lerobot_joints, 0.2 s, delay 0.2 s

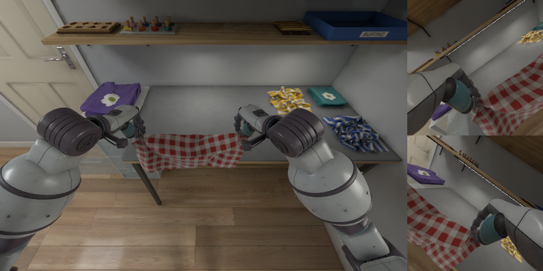R joints 32 33 -20 142 19 -89 31, 564 -142 1055, 28 6 -96, 94 19 29, 0, tips 22 59 151, 31 74 154, 6 50 149. L joints 25 42 -7 141 29 -82 29, 565 238 1055, 27 -5 -96, -95 15 -28, 0, tips 19 -47 153, 30 -64 155, 6 -62 152. Torso joints 523. Base. Head 0 49. Camera 162 0 1494, 66 0 -75, 0 -100 0
{"right_j1.pos": 32.4, "right_j2.pos": 32.9, "right_j3.pos": -20.2, "right_j4.pos": 141.7, "right_j5.pos": 18.6, "right_j6.pos": -88.8, "right_j7.pos": 30.7, "right_grip.pos": 0, "right_thumb_x.pos": 21.7, "right_thumb_y.pos": 59.2, "right_thumb_z.pos": 150.8, "right_index_x.pos": 30.9, "right_index_y.pos": 73.9, "right_index_z.pos": 153.6, "right_middle_x.pos": 6.4, "right_middle_y.pos": 49.9, "right_middle_z.pos": 148.9, "left_j1.pos": 24.6, "left_j2.pos": 41.7, "left_j3.pos": -6.8, "left_j4.pos": 140.5, "left_j5.pos": 29.0, "left_j6.pos": -81.7, "left_j7.pos": 29.4, "left_grip.pos": 0, "left_thumb_x.pos": 19.4, "left_thumb_y.pos": -47.4, "left_thumb_z.pos": 152.9, "left_index_x.pos": 30.0, "left_index_y.pos": -64.3, "left_index_z.pos": 155.4, "left_middle_x.pos": 5.7, "left_middle_y.pos": -62.1, "left_middle_z.pos": 151.8, "t1.pos": 522.6, "forward.pos": 0.0, "left.pos": 0.0, "turn_left.pos": 0.0, "pan.pos": 0.0, "tilt.pos": 48.8}

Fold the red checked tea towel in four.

{"right_j1.pos": 25.5, "right_j2.pos": 35.2, "right_j3.pos": -18.5, "right_j4.pos": 139.3, "right_j5.pos": 18.1, "right_j6.pos": -81.4, "right_j7.pos": 29.7, "right_grip.pos": 0, "right_thumb_x.pos": 27.0, "right_thumb_y.pos": 89.0, "right_thumb_z.pos": 134.9, "right_index_x.pos": 29.4, "right_index_y.pos": 53.1, "right_index_z.pos": 145.5, "right_middle_x.pos": 6.7, "right_middle_y.pos": 48.3, "right_middle_z.pos": 147.7, "left_j1.pos": 21.5, "left_j2.pos": 39.4, "left_j3.pos": -10.9, "left_j4.pos": 138.6, "left_j5.pos": 23.4, "left_j6.pos": -78.9, "left_j7.pos": 29.2, "left_grip.pos": 0, "left_thumb_x.pos": 26.7, "left_thumb_y.pos": -84.6, "left_thumb_z.pos": 135.8, "left_index_x.pos": 28.2, "left_index_y.pos": -35.1, "left_index_z.pos": 141.3, "left_middle_x.pos": 6.8, "left_middle_y.pos": -56.5, "left_middle_z.pos": 148.5, "t1.pos": 522.7, "forward.pos": 0.1, "left.pos": -0.1, "turn_left.pos": 0.0, "pan.pos": -0.2, "tilt.pos": 48.8}
